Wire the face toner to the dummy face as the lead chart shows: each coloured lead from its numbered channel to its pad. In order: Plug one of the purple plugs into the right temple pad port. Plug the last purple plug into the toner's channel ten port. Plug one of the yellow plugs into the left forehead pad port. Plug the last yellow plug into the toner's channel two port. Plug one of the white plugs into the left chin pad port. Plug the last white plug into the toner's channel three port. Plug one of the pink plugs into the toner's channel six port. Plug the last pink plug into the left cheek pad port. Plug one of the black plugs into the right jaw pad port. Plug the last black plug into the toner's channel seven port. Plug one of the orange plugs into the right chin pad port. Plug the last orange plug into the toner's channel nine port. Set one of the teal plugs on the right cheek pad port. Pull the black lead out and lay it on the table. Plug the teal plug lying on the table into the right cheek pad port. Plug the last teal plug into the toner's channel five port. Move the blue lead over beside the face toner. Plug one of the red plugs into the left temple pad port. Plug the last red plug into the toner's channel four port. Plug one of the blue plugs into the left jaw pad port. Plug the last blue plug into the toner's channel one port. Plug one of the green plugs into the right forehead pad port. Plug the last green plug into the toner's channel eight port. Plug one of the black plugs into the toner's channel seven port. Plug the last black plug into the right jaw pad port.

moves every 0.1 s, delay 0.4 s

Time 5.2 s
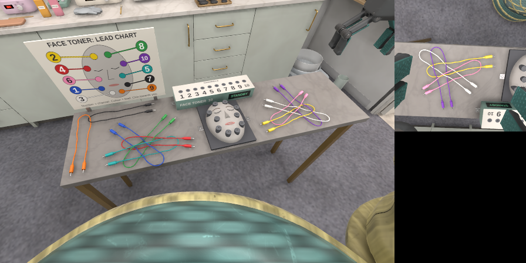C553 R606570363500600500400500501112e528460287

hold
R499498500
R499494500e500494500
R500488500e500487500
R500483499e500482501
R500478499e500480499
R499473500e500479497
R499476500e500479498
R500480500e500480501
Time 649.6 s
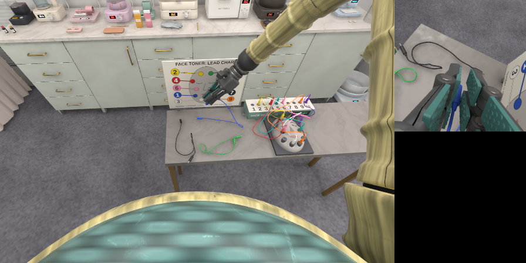C553 R515650404437576484474499597011e576512343

R531491486506487488500
R532491487507487488500
R533493487508487488500
R534495486508487488500
R534497486508487489500
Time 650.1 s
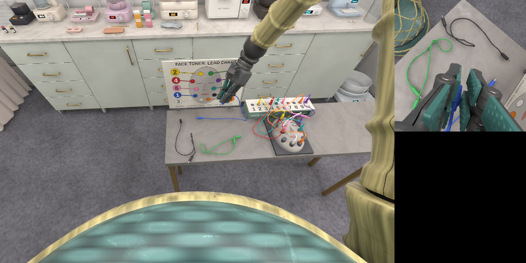C553 R531643397461590480451499587011e565497335

R534498486509486490500
R536501486510487490500
R536502486510487490500
R536504487510487491500
R536506487511487492500
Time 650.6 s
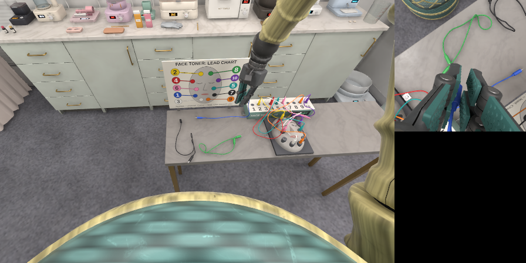C553 R549640389485598487432499573011e559486326

R536507487512487492500
R538508487512487493500
R538509487512488494500
R538510487512488494500
R541511487512488494500
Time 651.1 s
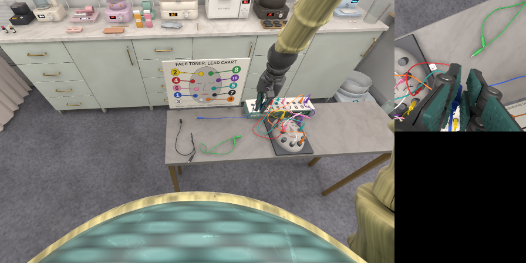C553 R568641382502600505416499554011e559480320

R544514487512488495500
R544519487510490497500
R541525487508492498500
R527531492505495498500
R511534496503498499500
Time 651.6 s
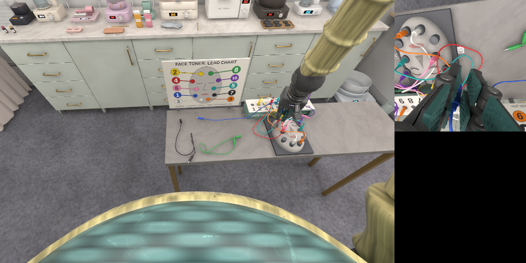C553 R589647374509596528406499533011e570479318

R502530499
R499522499
R500511499
hold
hold
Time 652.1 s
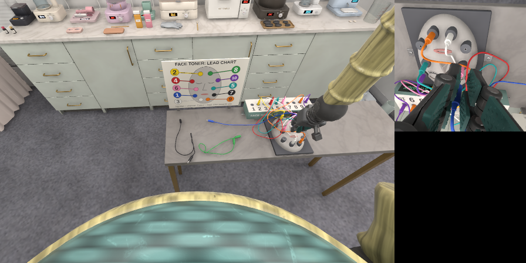C553 R606663369508591541402499521011e590494326

hold
hold
hold
R499505501
R497511502
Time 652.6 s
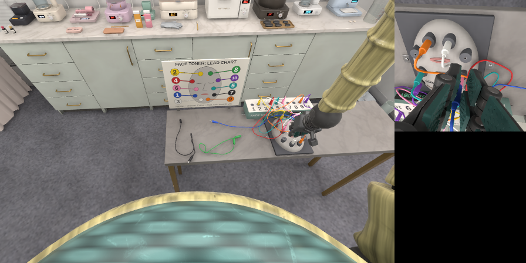C553 R606667369508591541402499521011e590497328

R497518501
R498523501e495522518
R499522500e496521517
R499517500e498516512
R499511500e501512507
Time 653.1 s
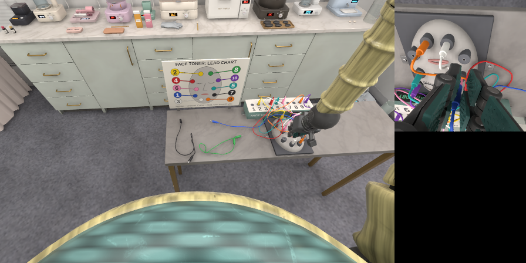C553 R605670370508591541402500521011e590499330

R500509499
R500508499
R500508500
hold
hold
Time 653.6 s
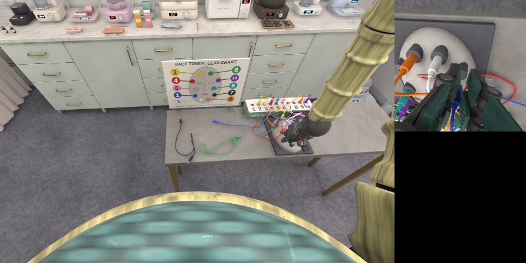C553 R605680370508591541402500521011e589508337

R500501500
hold
R499501500
R499504500
R499508500
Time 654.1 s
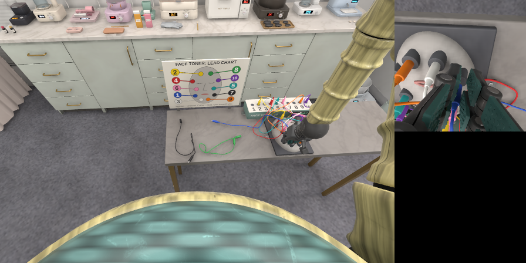C553 R605683370509591541402500521011e589511339

R499510500
R500511500
R500511500
R500508500
R500502500
R500499501
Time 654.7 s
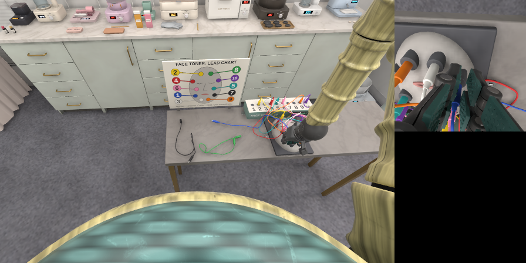C553 R605684370509590543402500521011e589513341

R500498501
hold
hold
R499501500
R499502500
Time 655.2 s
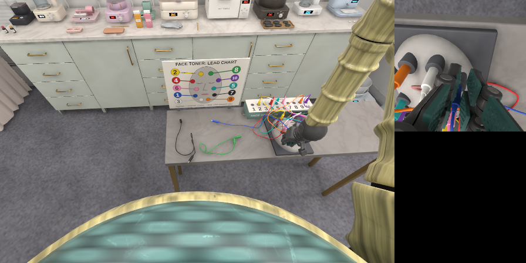C553 R605685370508591541402500521011e589513340

R499503500
R500503501500499500510
R500503501499499500509
R500502501499500500500
hold
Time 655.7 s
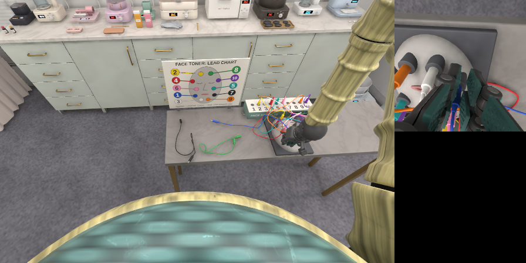C553 R605685370509590542402500521011e589514341

R499496498
R499484496
R498470494500500500524
R493458494498502501500
R487453495495505501500
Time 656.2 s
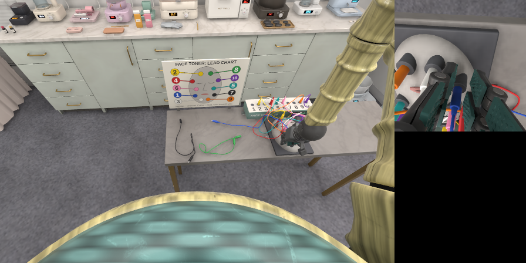C553 R605686370509591541402500521020e589514341

R480457502491509502500
R475466509488512503500
R474476514487513504500
R474483514487514505500
R474488514488514506500
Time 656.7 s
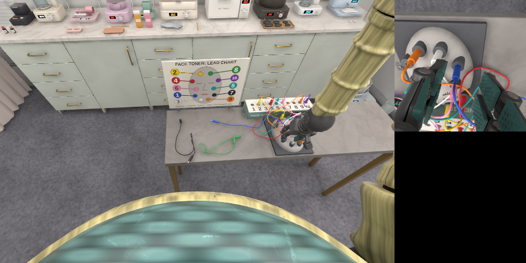C553 R602669367509592538403500524044e584498331

R474490514488513507500
R475492515488513507500
R475493515489513507500
R475494515489513508500
R476495515490514509500
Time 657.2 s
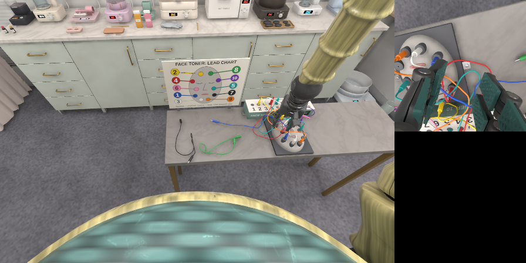C553 R589656373508599515412500547044e571487325

R477496515490514510500
R477497515491513510500
R477497515491513510500
R477497515492513511500
R478498515493513511500
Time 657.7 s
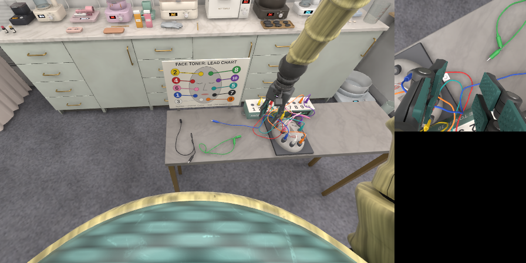C553 R575652382492599492428500570044e571491329

R479499514493513512500
R479500515493514512500
R479502515494514512500
R480504514495514512500
R480505513496514513500
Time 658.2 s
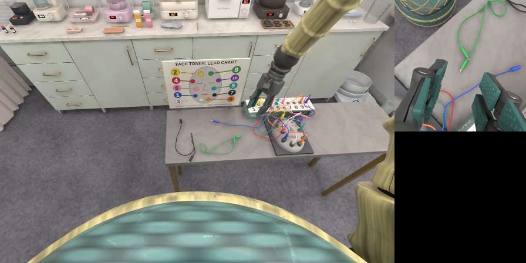C553 R562651391470594482447500585044e579499334

R482507513497514513500
R483509512497513513500
R483511512497513514500
R484513511498514514500
R486515510499514514500
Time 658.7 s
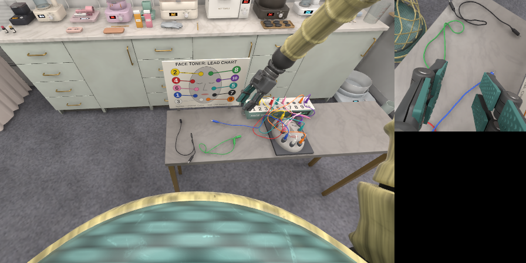C553 R552652398448584482469500595044e588507337

R487517509500514513500
R488518508500514513500
R488519507501514514500
R488521506502514514500
R490524505502514513500
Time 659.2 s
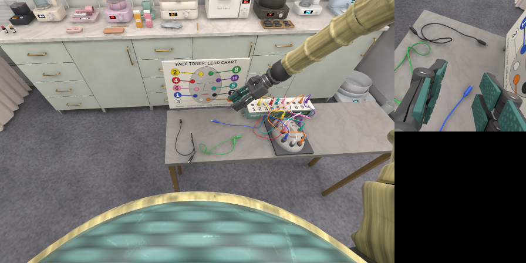C553 R543658404426567494493500600044e604523339

R491530504503514513500
R492536503503514512500
R494539502503511509500
R494538502502507506500
R492532501501504503500
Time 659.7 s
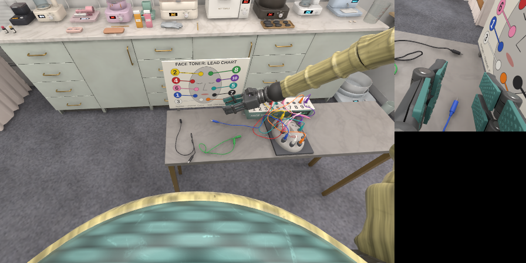C553 R536670409412544518520500598044e627553336

R490524501
R493513501
hold
hold
R500500499
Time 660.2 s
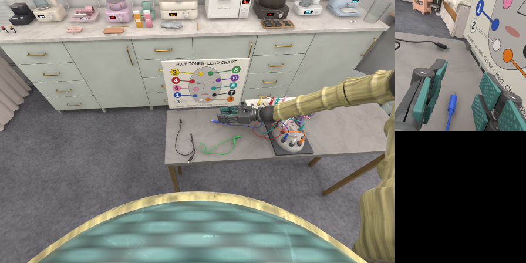C553 R532687410411532531533501594044e632575335

hold
hold
R495506502500501500482
R492512504
R492514504
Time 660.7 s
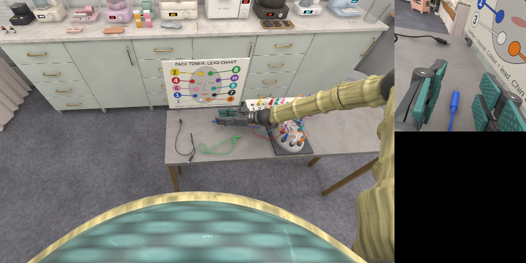C553 R531691411411532532533500594044e631578336

R494511503
R497506500
R499503499
hold
hold
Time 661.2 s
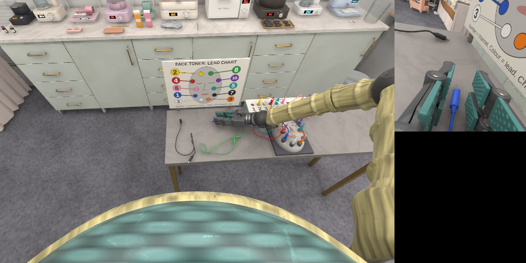C553 R528696413411532532534500594026e628583338

R500500500500500500485
hold
hold
hold
R499500500500500500497
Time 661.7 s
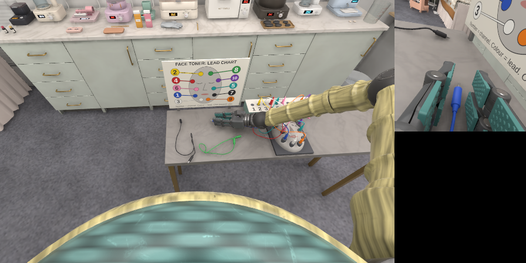C553 R528697412411532532534500594026e627584338

R499502500
R499505500
hold
R500505500500500499490
hold
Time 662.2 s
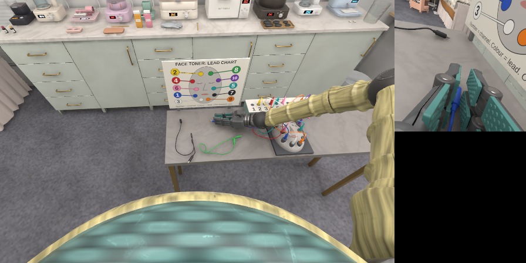C553 R528697413411532532534500594011e627584338

hold
hold
R503491499
R507477497
R512461494
R516454490500500500500
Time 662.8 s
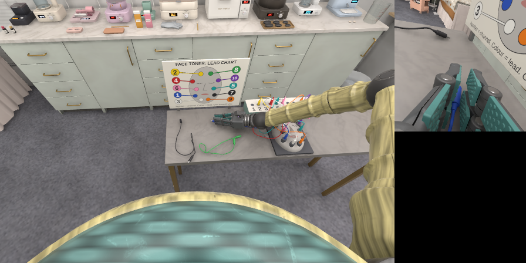C553 R528698413411532532534500594011e627585339

R518453488498503496500
R517457488497507492500
R514465490495510489500
R511473493494511488500
R509479495493512488500
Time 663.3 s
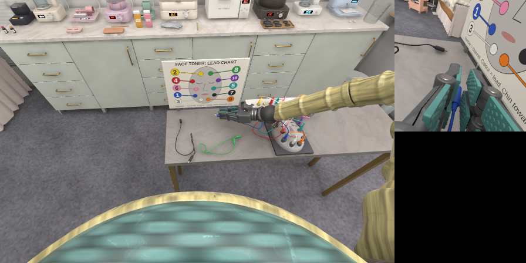C553 R534681409412534534536500593011e635573333

R509483497492512488500
R510484498492512488500
R511485498492512488500
R513485498491512489500
R514487500490513489500
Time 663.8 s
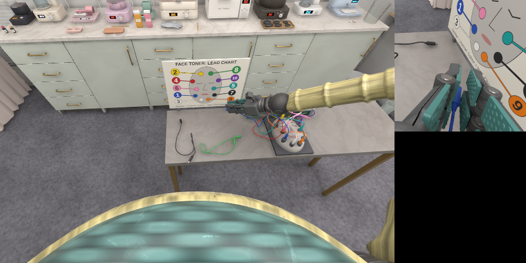C553 R541665405429554545554500584011e648556318

R513489501490513489500
R514489502490512490500
R516490503489512491500
R518492503488513491500
R518494504488513491500
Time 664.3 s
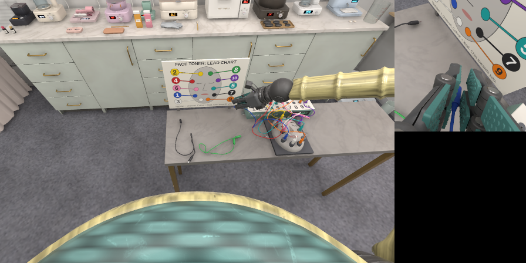C553 R548658404454575548573501569011e654555310

R518494505488512492500
R519495505487512492500
R520495506487513493500
R520496507487513494500
R520497508486512494500
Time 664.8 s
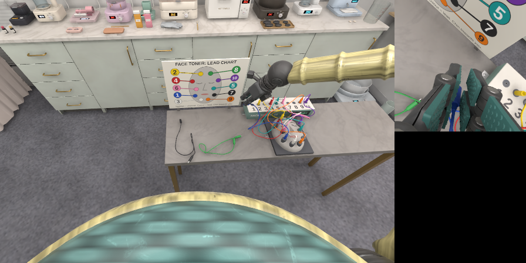C553 R559653406479591537588501548011e648542313

R521497510486512495500
R520497512486513496500
R519497513486513496500
R518498515486512497500
R515499519486512498500
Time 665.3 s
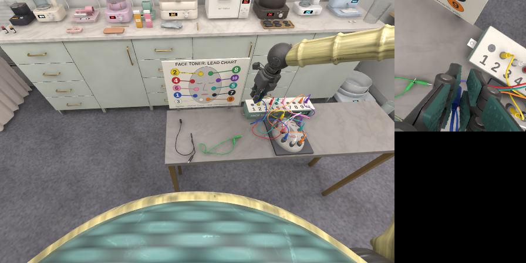C553 R569651408494598518596501529011e643538318

R512500522486513498500
R509502524486513499500
R505503527487512500500
R500505534488511500500
R496508539489510500500
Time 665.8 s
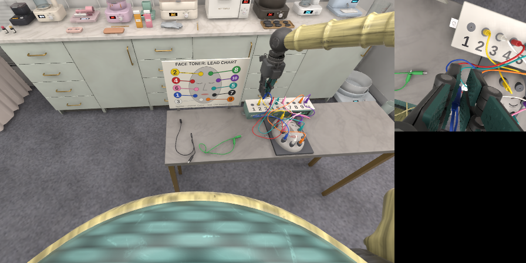C553 R580650418499599488600501502011e631541329

R492518533493506500500
R490527520
R493527508
R498521502
R500512500
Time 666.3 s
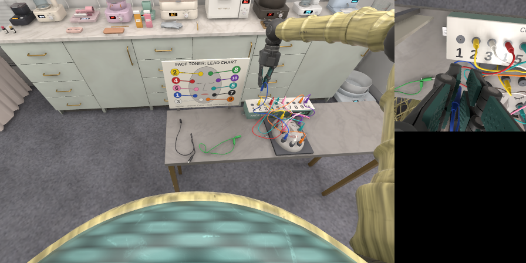C553 R581654435494594467599501483011e612556346

hold
hold
hold
hold
hold
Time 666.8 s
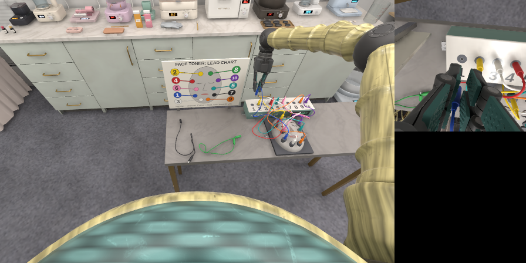C553 R579663438494595468599500483011e608562349

R499505500
R499511499
R500522499
R500530500
R499528500
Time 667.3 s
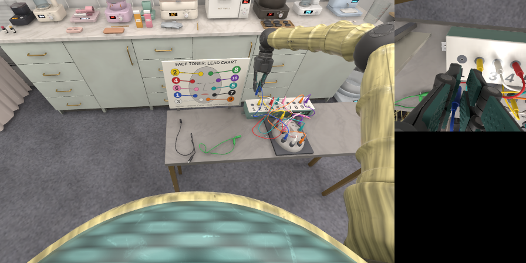C553 R579664438494595468599500483011e608563349

R499519500
R499511500
R499509499
R499508499
R500508499
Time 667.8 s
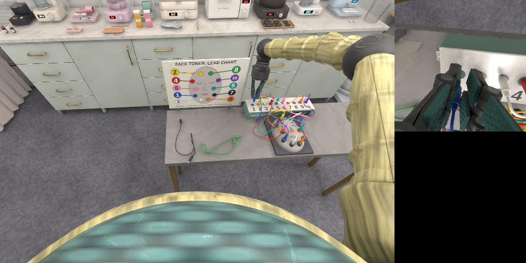C553 R579676438494594468599500483011e606570350

hold
R500503499
hold
hold
R500504500
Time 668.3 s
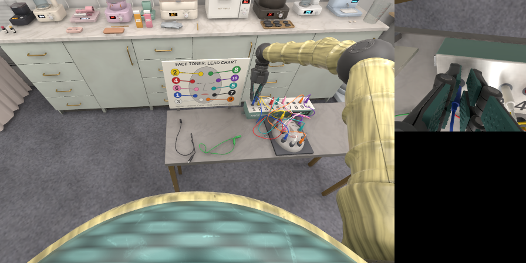C553 R579681438494595468599500483011e605573351

R500508500
R501511500
R501512500
R501511500
hold
R500504499
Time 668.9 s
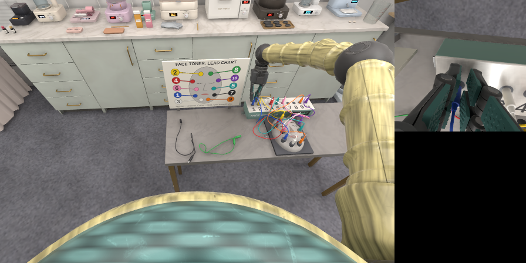C553 R579682438494594467599500483011e604575352

R500501499
R501500499
hold
hold
R500502499
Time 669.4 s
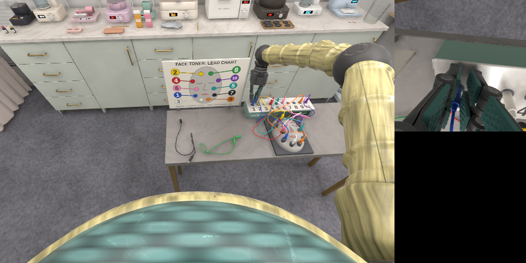C553 R579683438494594468599500483011e604575352

R500504499
R500505499
R500505499500500500510
R500505499501500500509
hold
hold
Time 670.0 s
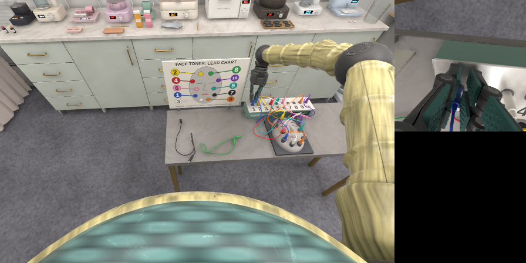C553 R579683438494594468599500483011e605575352

R500500501
R501487503
R501472506500500500524
R501458506502500500500
R501452502505500499500
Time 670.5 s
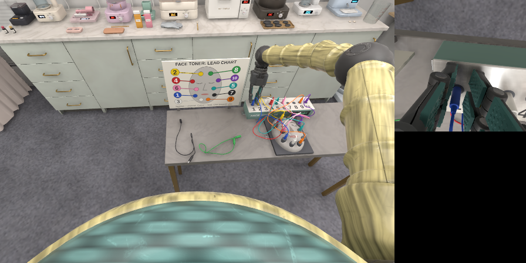C553 R579683438494595469599500483020e605575351

R501452492510500498500
R501457481514500497500
R499468473517500497500
R497479468517500498500
R496487465517500498500
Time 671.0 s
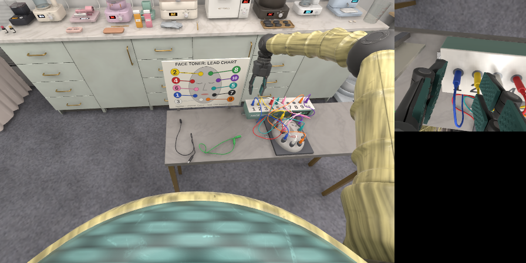C553 R580665439495596474599500483044e613559346

R495491464517500497500
R494494464517500497500
R492497464517500498500
R489502465517500498500
R486505466517500497500
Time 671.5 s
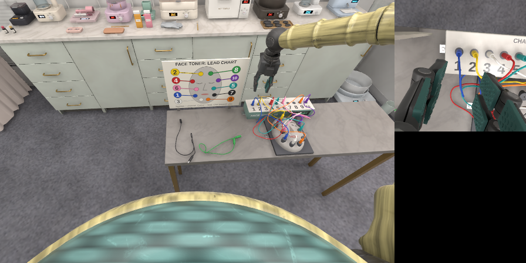C553 R579652423501600507599500483044e632536327

R484508469517501497500e499488494
R482510471516500497500
R481512472517500497500
R480514474518500498500
R480516476518500498500
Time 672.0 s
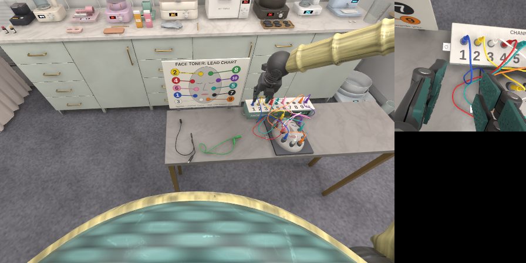C553 R573652406506593536599500483044e636526318

R479516477518500497500
R478517477518500497500
R478518477518500497500
R480521478519500497500
R481524479519500497500
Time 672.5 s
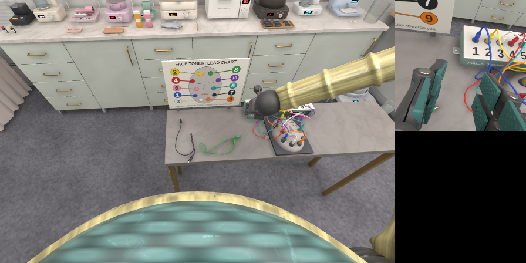C553 R562659391511576564599500483044e639536320

R481531480518500497500
R482537481517501497500e463560532
R487539488512501497500
R493537497507500498500
R498531503504500499500
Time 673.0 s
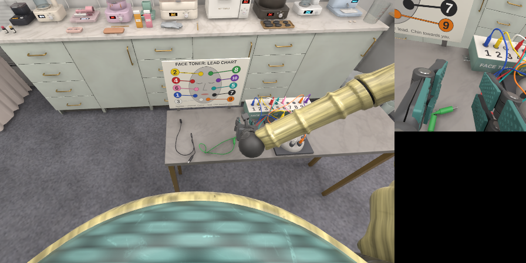C553 R550671378514548587599501483044e628566337

R501522506
R501512505
hold
hold
hold
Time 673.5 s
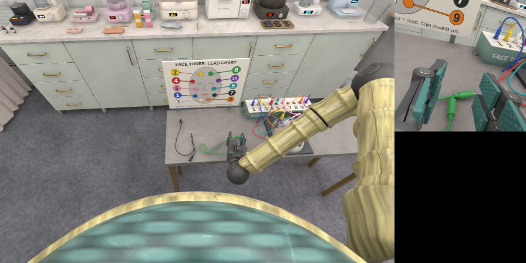C553 R545690375516532593599501483044e617587344

R501506502500497500480
R501512504500495500500
R501513503500495500500e496501502
R501510502e497501502
R500506501
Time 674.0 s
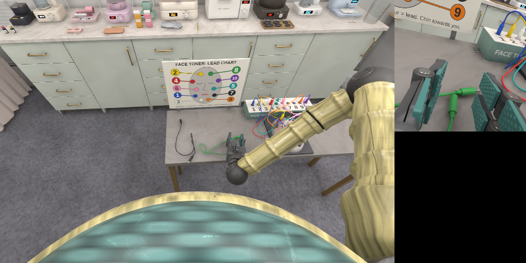C553 R546692376515532593599501484043e618587344

R500502500500499500500
hold
R500500500
hold
R499500500500500500487
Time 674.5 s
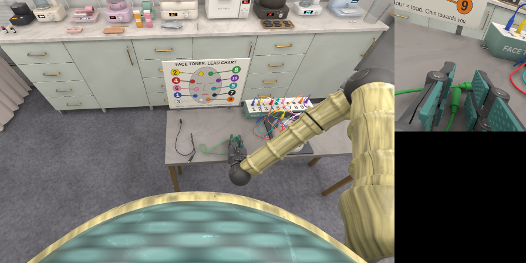C553 R546697377510532594599501489024e617588345

hold
hold
hold
R500501500
R500505500
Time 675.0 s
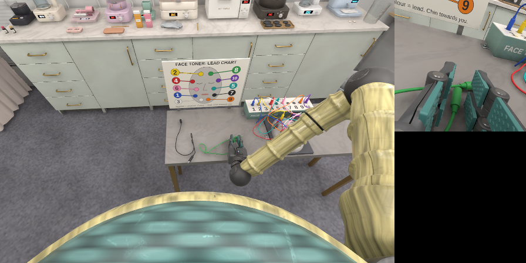C553 R546697377509532594600501490018e617588345

R500506500
R500504500
R500504500499500500494
R500504500499500500494
R500504500499500500494
